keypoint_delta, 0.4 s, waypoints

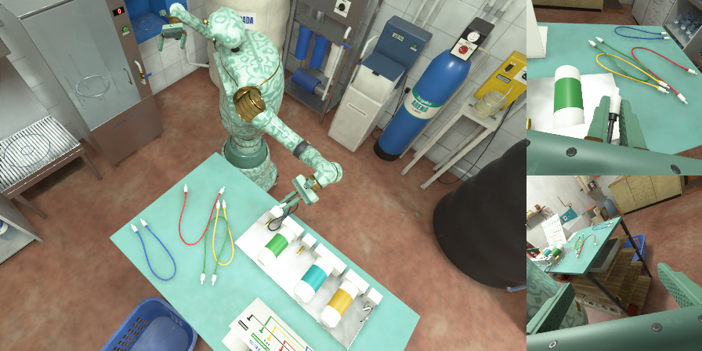R -373 945 1294, -5 31 -95, -95 29 14, 110. L 176 1007 487, -73 56 -39, -45 2 89, 14. Base. Camera 1186, 8 85 52, 100 -9 0

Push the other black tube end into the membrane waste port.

R500500500 L628528562528501449522498476 B500500500
